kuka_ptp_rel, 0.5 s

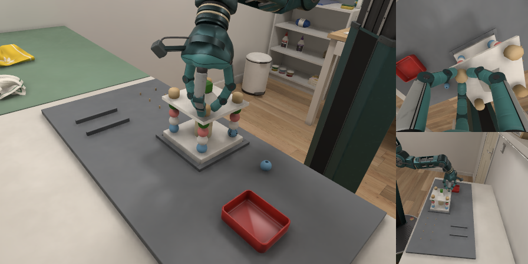R joints -41 19 85 22 -71 144, 407 329 157, 0 -1 -100, -25 -97 1, 23, tips 0 -19 153, 16 9 152, -18 10 152. Torso joints 836. Base. Camera 425 835 429, -1 -83 -56, -100 -2 5

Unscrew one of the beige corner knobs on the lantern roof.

PTP_REL {A1 2.75, A2 12.62, A3 -21.11, A4 13.63, A5 -29.07, A6 -55.49}
GRIP(4.3)
SET_thumb({thumb_x 0.0, thumb_y 13.5, thumb_z -7.0})
SET_index({index_x -13.9, index_y -7.7, index_z -7.9})
SET_middle({middle_x 14.6, middle_y -7.9, middle_z -9.1})
